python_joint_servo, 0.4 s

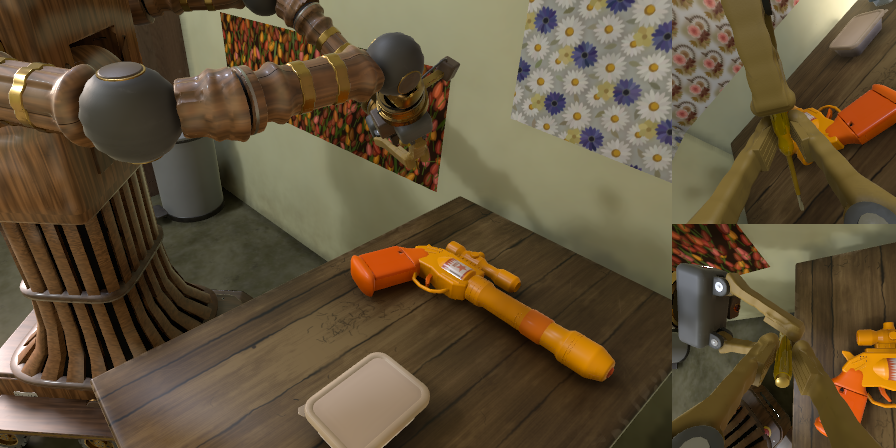R joints 88 23 96 59 110 60 8, 645 -55 207, 21 61 -76, 44 -76 -49, 12. L joints 98 10 40 59 62 -38 25, 654 -37 179, 35 -90 -24, -88 -23 -41, 8. Torso joints 116. Camera 570 -762 521, -6 83 -55, 100 6 -1
right.servo_j([1.528, 0.396, 1.672, 1.036, 1.925, 1.044, 0.135])
right.gripper.move(0.012)
left.servo_j([1.703, 0.168, 0.702, 1.023, 1.079, -0.657, 0.431])
left.gripper.move(0.008)
torso.move(0.116)

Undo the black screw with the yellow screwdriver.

right.servo_j([1.529, 0.396, 1.673, 1.034, 1.926, 1.046, 0.133])
right.gripper.move(0.000)
left.servo_j([1.703, 0.167, 0.699, 1.020, 1.076, -0.661, 0.436])
left.gripper.move(0.028)
